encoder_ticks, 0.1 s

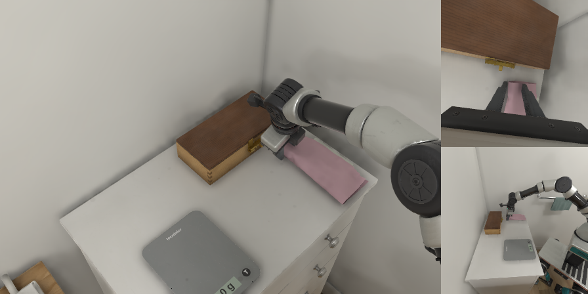R joints -14 53 20 67 -39 52 -1, 686 231 31, 35 -12 -93, 68 -65 34, 40. Torso joints 147. Camera -47 371 874, 65 3 -76, 4 -100 0
1886,2646,2272,2807,1600,2644,2032,40,147

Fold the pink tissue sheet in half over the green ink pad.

1914,2660,2296,2778,1629,2660,1990,40,147
